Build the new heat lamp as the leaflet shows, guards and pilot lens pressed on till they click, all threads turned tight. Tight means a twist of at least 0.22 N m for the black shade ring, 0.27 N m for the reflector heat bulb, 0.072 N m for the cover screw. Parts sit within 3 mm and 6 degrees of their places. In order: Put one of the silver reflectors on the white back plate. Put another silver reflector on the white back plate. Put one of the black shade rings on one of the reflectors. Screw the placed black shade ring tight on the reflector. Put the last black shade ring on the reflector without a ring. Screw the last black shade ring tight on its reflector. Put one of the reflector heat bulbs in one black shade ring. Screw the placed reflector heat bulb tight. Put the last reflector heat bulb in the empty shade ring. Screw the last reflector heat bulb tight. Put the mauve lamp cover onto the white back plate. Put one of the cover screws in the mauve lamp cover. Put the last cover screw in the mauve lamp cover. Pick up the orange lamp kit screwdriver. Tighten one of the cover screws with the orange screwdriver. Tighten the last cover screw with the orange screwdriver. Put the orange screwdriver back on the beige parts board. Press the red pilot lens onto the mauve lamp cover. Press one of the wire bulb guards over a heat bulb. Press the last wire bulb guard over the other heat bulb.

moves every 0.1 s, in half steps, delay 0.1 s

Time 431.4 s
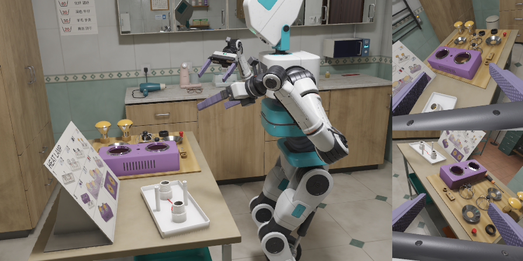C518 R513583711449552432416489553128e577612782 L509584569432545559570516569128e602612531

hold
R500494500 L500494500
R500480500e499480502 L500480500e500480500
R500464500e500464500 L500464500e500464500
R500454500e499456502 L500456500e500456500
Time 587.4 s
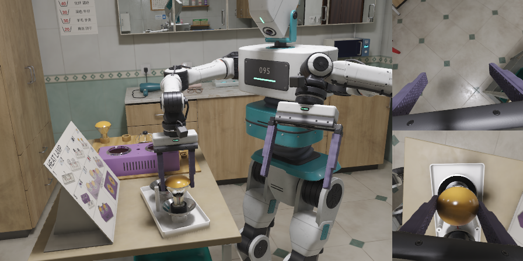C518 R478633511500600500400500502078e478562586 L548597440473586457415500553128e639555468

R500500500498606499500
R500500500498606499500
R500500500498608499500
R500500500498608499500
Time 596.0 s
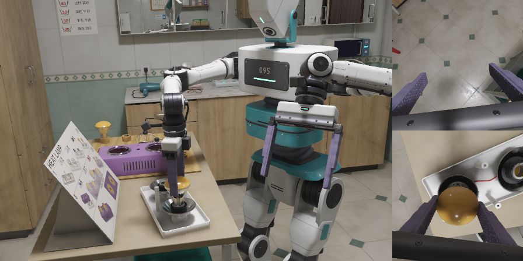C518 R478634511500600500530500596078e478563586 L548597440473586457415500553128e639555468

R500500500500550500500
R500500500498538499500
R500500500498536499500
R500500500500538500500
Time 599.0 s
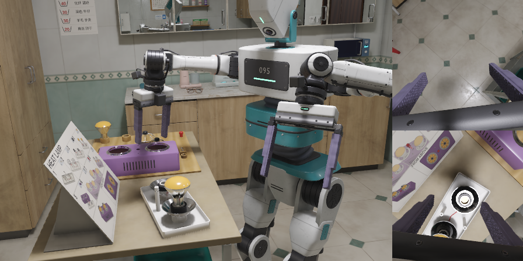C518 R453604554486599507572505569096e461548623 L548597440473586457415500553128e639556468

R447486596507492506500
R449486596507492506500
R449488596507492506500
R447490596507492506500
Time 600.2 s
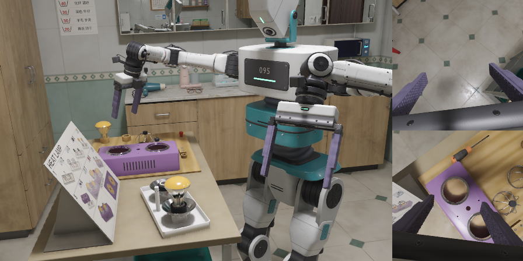C518 R421600616471595514558505581096e469551672 L548597440473586457415500553128e639556468

R451508597504494507500
R451510597505494505500
R453514597507492506500
R453516597506492508500
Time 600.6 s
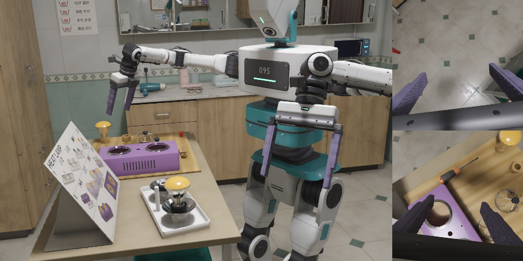C518 R408603640465592516552505585096e479555686 L548597440473586457415500553128e639556468

R454518595504492507500
R456522596504492507500
R456524596506492508500
R456526594506492508500
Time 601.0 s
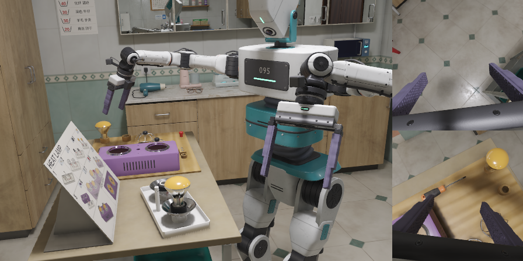C518 R398608662460590517546504589096e486558693 L548597440473586457415500553128e639556468

R459530592506492508500
R459536592504492507500
R461540591504492507500
R464544590506490508500
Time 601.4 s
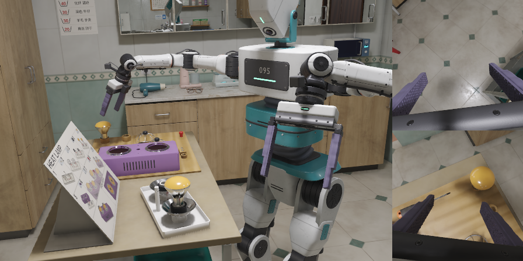C518 R390614680455587518541503591096e489558696 L548597440473586457415500553128e639556468

R465550584506490510500
R469552579506492510500
R475544562504494507500
R483532541503494505500
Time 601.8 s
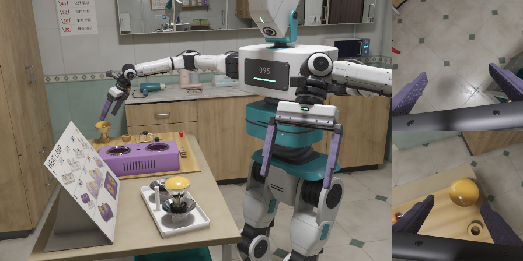C518 R382626700448584518534501594096e491559698 L548596440473586457415500553128e639556468

R491518518
hold
R500500500
hold
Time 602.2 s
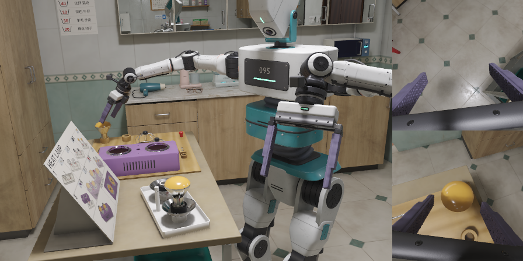C518 R381628702447583518532501595096e491559697 L548597440473586457415500553128e639556468

R498502499
R487516503
R476530506
R469540506
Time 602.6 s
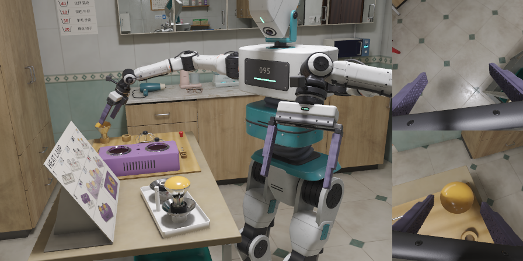C518 R379631703447583518533501595096e489559696 L548597440473586457415500553128e639556468

R471542509
R480534507
R486522505
R489514503
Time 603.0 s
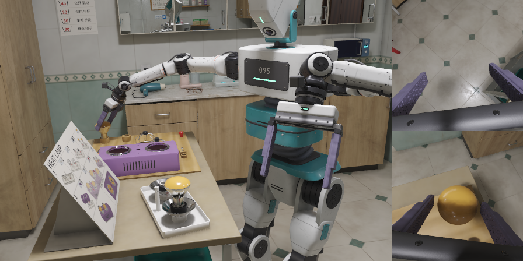C518 R373639704447583518533501595096e481562689 L548597440473586457415500553128e639556468

R491512504
hold
hold
R500500500
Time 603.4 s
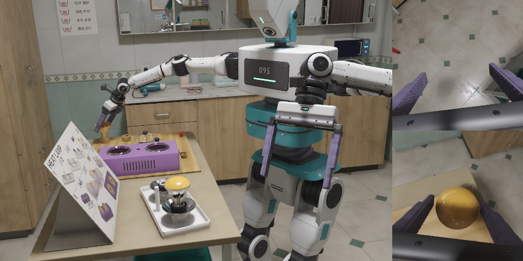C518 R372641705447583518533501595096e480563687 L548597440473586457415500553128e639556468

R500500500502500501477
hold
hold
hold
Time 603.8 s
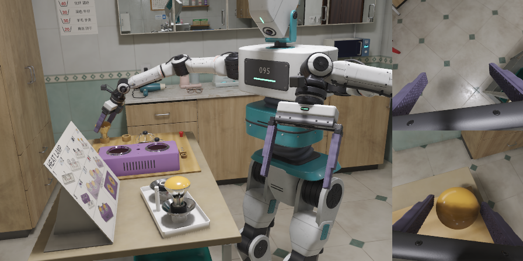C518 R372641705447583518533500595096e480563687 L548597440473586457415500553128e639556468

hold
hold
hold
R500500500500500500493
R500500500500500500504
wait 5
R500480500
R500460500
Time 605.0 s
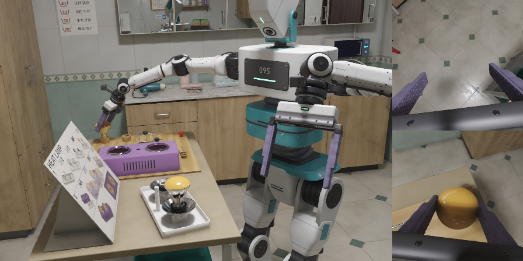C518 R372640705447583518533500595079e480562688 L548597440473586457415500553128e639556468

R502450494
R505452483500498500500
R511458451498494499500
R519462422498490499500
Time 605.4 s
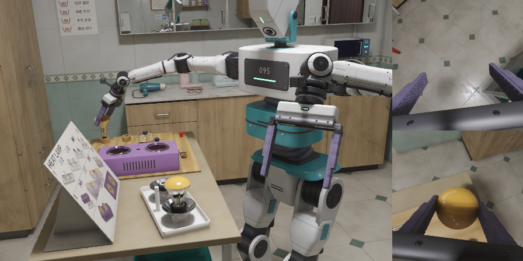C518 R373631703447583518532500595079e482560690 L548597440473586457415500553128e639556468

R523464407500488500500
R524466403500486500500
R526470403500486500500
R528472402501486498500
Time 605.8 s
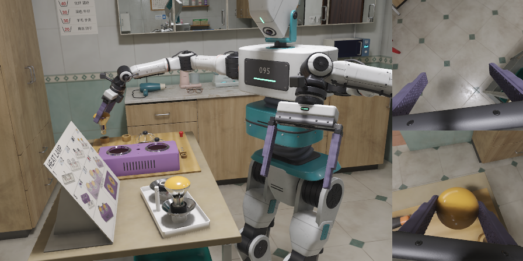C518 R378622681445582513522500598079e487559695 L548597440473586457415500553128e639556468

R532472403499484498500
R535472402498484499500
R536474404498484499500
R537478402500484500500
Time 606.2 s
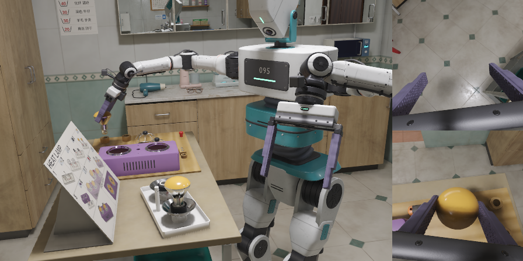C518 R384616662444583507512500599079e488558695 L548597440474586457415500553128e639556468

R540482403501482498500
R542482404499482498500
R546484405498480499500
R548486405500480500500
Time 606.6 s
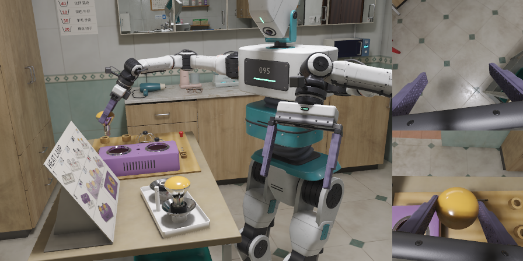C518 R395611638444583498497500600079e485558693 L548597440473586457415500553128e639556468

R552492408500480500500
R554494407498480499500
R557498410499478498500e482494481 Le499500502
R561500411501476498500e481492478
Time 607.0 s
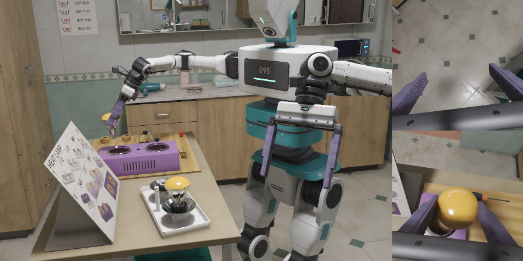C518 R406609617444582489482500598079e481558689 L548597440473586457415500553128e639556468

R563502413500476500500e481494478 Le499498502
R566508416500476500500e480498476 Le499500502
R567510419498476499500e482502474
R571514422500474500500e481500472
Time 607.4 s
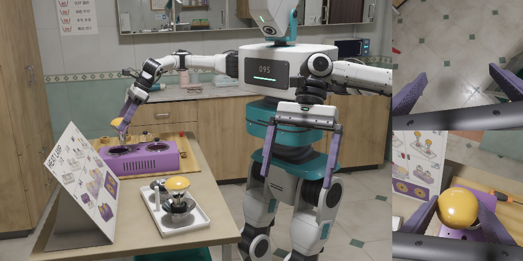C518 R419610601447582481466500594079e478557685 L548597440474586457415500553128e639556468

R573516422500474500500
R573516422498474499500
R574520427501472498500
R570520432501474498500
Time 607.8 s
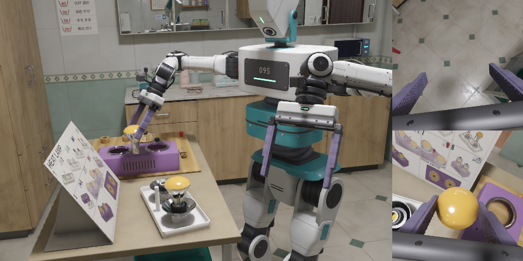C518 R435614583451582471449500586079e472558678 L548597440473586457415500553128e639556468

R558516447498480499500
R541512463498484499500
R522506481e493496488
hold
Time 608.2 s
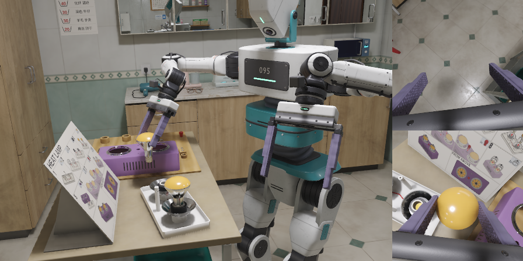C518 R448617571457582463436500576079e468559671 L548597440473586457415500553128e639556467

hold
hold
R500500500
hold
R507500489
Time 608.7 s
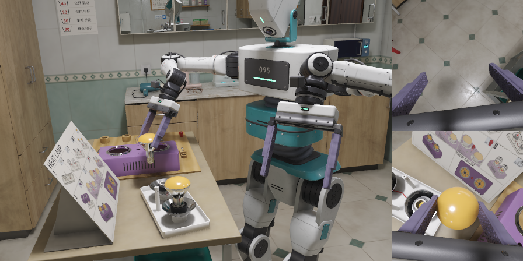C518 R448617571458583463435501576079e468558670 L548597440473586457415500553128e639556468

R517504469
R529508448
R542512428
R550518422501498502500e472504397
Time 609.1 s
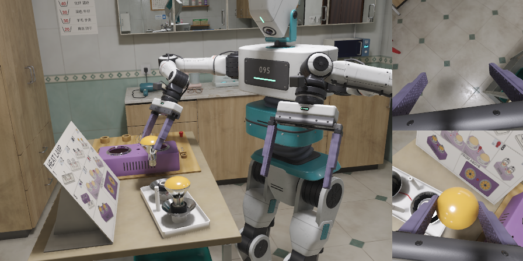C518 R452619564458583463435501576079e465559662 L548596440474586457415500553128e639556468

R548522428e480508404
R535524445e491514425
R521526468e497514456
R510522486e498506485
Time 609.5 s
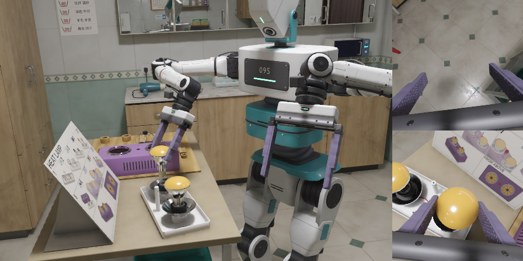C518 R462623549457583464435499576079e460561642 L548596439473586457415500553128e639556467

Re499504496 Le501500498
hold
hold
hold
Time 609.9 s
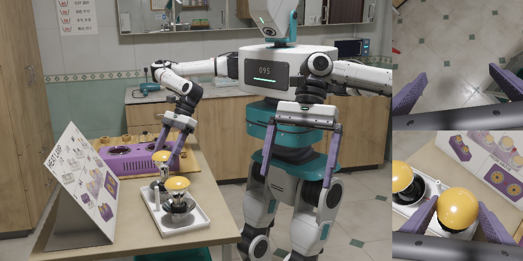C518 R463626547457582463434499575079e460562639 L548596440473586457415500553128e639556467

R502502501
R501506502501502498500
R501510502
R499510502
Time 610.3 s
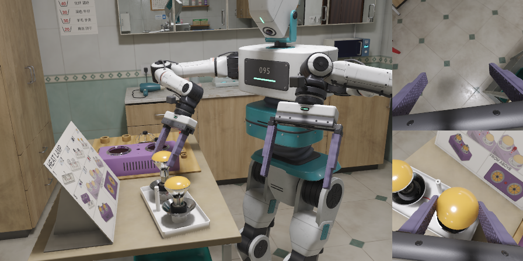C518 R463627547457583464435500576079e460563639 L548597440473586457415500553128e639556468

R500510500
R500510500
R500510500
R500508500
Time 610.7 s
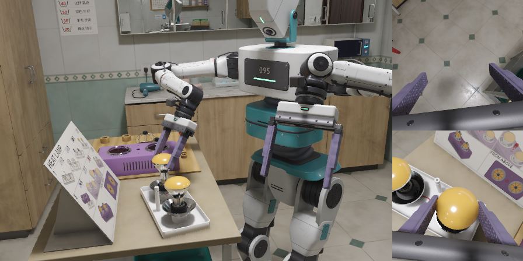C518 R463629547457583464435500576079e460564639 L548597440473586457415500553128e639556468

R502510501
R502510501
R500508500
hold
